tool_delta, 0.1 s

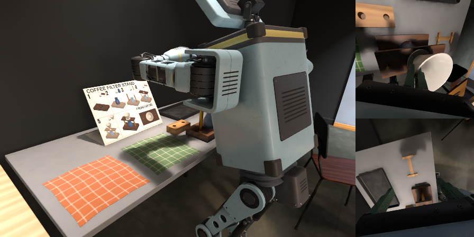R 396 223 1403, -1 100 0, 76 1 -65, 110. L 175 289 1148, 32 92 23, 75 -40 53, 4. Base. Camera 531, 1 36 93, 100 -4 0

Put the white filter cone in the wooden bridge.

R500500500 L501497504500500500496 B500500500
